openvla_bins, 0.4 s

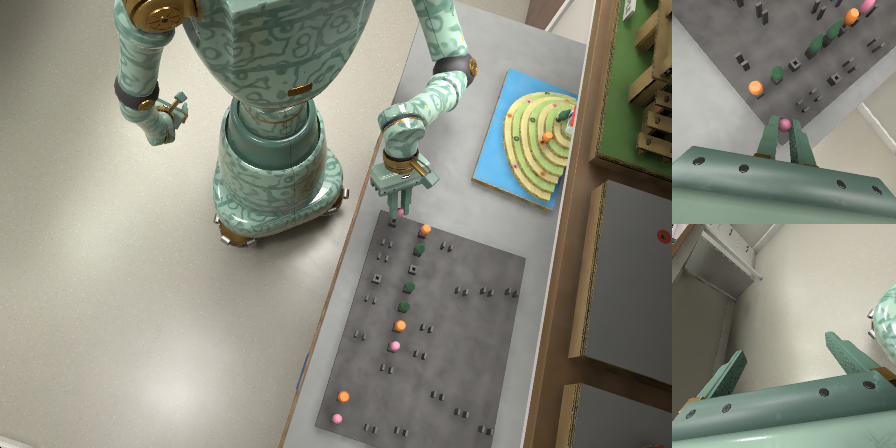R -513 -380 1596, -17 -61 77, 81 36 47, 110. L 134 -29 1126, 6 73 68, -92 30 -24, 16. Base. Camera 1945, 11 -34 -93

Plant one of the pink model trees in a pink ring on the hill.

128 128 128 128 128 128 255 168 102 119 131 108 123 33 128 128 128
